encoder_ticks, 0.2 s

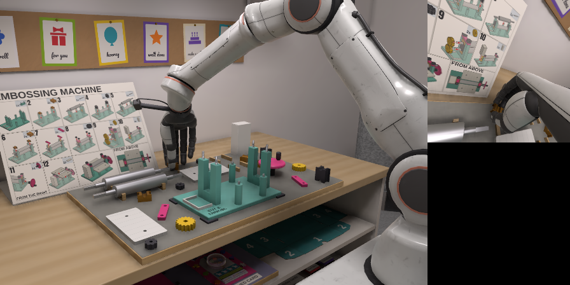R joints -7 34 87 -50 40 54, 786 29 38, 0 -1 -100, 87 -49 0, 18, tips 21 50 175, 30 88 178, 5 89 177, -17 85 173, -39 87 155. Torso joints 474. Base. Camera -160 634 415, 75 -61 -27, -63 -78 2
1965,2434,3035,1478,2507,2667,18,21,50,175,30,88,178,5,89,177,-17,85,173,-39,87,155,474,0,0,2048

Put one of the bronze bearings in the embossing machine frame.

1965,2434,3034,1479,2508,2665,3,23,69,169,29,75,174,6,84,175,-17,85,173,-39,87,155,474,0,0,2048
